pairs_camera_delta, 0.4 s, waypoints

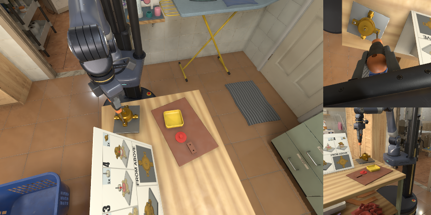R -165 -22 514, -2 54 84, 68 63 -38, 31. Base. Camera 1507, 0 -54 -84

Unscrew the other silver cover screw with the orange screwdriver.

position x=+0 y=+1 z=+1 rotation rx=+0.4 ry=-29.1 rz=-46.1 grip=-10
